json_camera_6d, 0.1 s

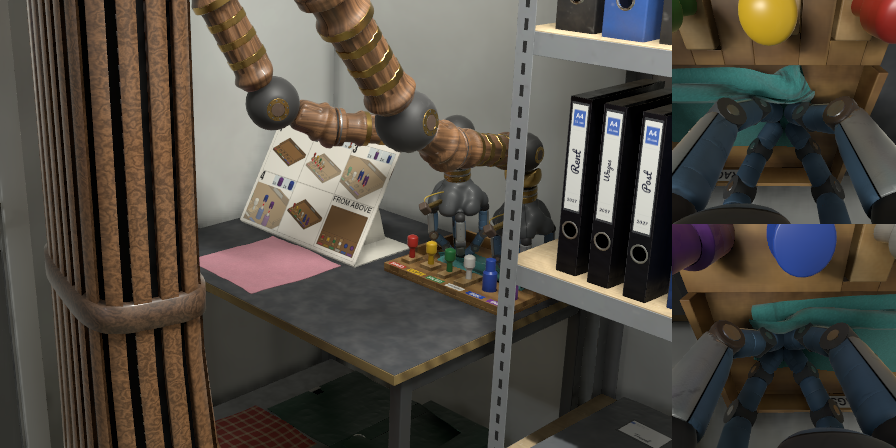R 400 111 2150, 7 92 40, 5 -40 92, 4, tips 0 -12 176, 11 0 176, 0 11 176, -12 0 176. L 280 63 2275, 7 92 40, -100 5 6, 10, tips 0 14 178, 15 0 179, 0 -16 178, -16 0 179. Base. Camera 841, 1 -94 -33
{"right": {"position": [0.400, 0.111, 2.150], "rotation": [-0.997, 0.043, 0.069, 0.047, -0.400, 0.915], "gripper": 0.004, "thumb": [0.000, -0.012, 0.176], "index": [0.011, 0.000, 0.176], "middle": [0.000, 0.011, 0.176], "ring": [-0.012, 0.000, 0.176]}, "left": {"position": [0.280, 0.063, 2.275], "rotation": [-0.038, 0.400, -0.916, -0.997, 0.049, 0.063], "gripper": 0.010, "thumb": [0.000, 0.014, 0.178], "index": [0.015, 0.000, 0.179], "middle": [0.000, -0.016, 0.178], "ring": [-0.016, 0.000, 0.179]}, "base": [0.000, 0.000, 0.000]}

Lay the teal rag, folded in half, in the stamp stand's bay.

{"right": {"position": [0.400, 0.112, 2.151], "rotation": [-0.997, 0.042, 0.069, 0.046, -0.401, 0.915], "gripper": 0.000, "thumb": [0.000, -0.009, 0.175], "index": [0.005, 0.000, 0.174], "middle": [0.000, 0.006, 0.174], "ring": [-0.007, 0.000, 0.173]}, "left": {"position": [0.280, 0.066, 2.275], "rotation": [-0.038, 0.399, -0.916, -0.997, 0.049, 0.063], "gripper": 0.014, "thumb": [0.000, 0.017, 0.180], "index": [0.015, 0.000, 0.179], "middle": [0.000, -0.016, 0.179], "ring": [-0.016, 0.000, 0.179]}, "base": [0.000, 0.000, 0.000]}
